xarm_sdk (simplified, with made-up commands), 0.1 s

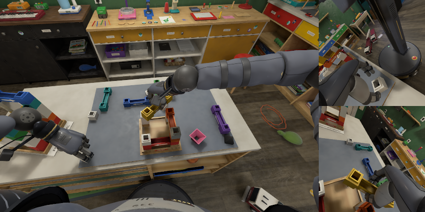R 463 38 168, -2 -1 -100, 65 76 -1, 22, tips 15 26 124, 24 63 126, 6 63 125, -10 43 56, -22 41 51. L 265 333 70, 0 0 -100, 26 97 0, 51, tips 15 -14 125, 24 -80 125, 6 -80 126, -10 -41 66, -22 -39 59. Base. Head 4 53. Camera 124 5 611, 60 4 -80, 7 -100 0
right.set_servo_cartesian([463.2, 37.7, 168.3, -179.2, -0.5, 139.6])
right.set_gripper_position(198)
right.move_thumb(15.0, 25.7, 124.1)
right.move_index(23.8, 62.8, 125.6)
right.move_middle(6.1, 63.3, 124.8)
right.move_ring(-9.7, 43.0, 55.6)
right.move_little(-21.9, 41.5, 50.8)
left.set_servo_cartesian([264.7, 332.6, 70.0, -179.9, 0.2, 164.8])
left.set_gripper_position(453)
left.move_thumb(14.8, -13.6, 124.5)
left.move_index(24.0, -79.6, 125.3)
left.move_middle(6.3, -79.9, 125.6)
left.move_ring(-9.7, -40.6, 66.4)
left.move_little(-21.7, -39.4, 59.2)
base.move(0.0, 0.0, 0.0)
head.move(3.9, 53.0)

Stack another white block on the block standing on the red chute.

right.set_servo_cartesian([464.7, 38.6, 166.2, -179.4, -0.7, 122.5])
right.set_gripper_position(69)
right.move_thumb(17.2, 50.0, 116.3)
right.move_index(21.7, 49.6, 120.8)
right.move_middle(5.5, 53.2, 120.2)
right.move_ring(-9.8, 42.4, 55.7)
right.move_little(-21.6, 41.5, 50.8)
left.set_servo_cartesian([264.6, 332.7, 70.0, -179.9, 0.2, 164.8])
left.move_thumb(14.8, -13.7, 124.5)
left.move_index(24.0, -80.1, 125.3)
left.move_middle(6.3, -80.3, 125.6)
left.move_ring(-9.7, -40.6, 65.9)
left.move_little(-21.3, -39.5, 58.5)
head.move(3.7, 53.0)
